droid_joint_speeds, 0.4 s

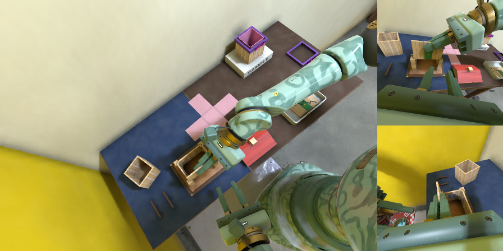R joints 53 -6 -87 67 -123 30 -27, 399 252 133, 10 83 -56, 99 -11 1, 3. L joints -27 61 -34 127 -48 -36 -77, 311 237 121, 83 -31 -46, -35 -94 -1, 31. Torso joints 416. Base. Camera 284 262 712, 37 -12 -92, -67 -72 -17

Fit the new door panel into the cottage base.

[-0.01, -0.01, 0.00, -0.03, 0.02, -0.02, -0.03, 1.00, 0.00, 0.00, 0.00, 0.00, 0.00, 0.00, 0.00, 0.72, 0.000, 0.000, 0.000, 0.000]
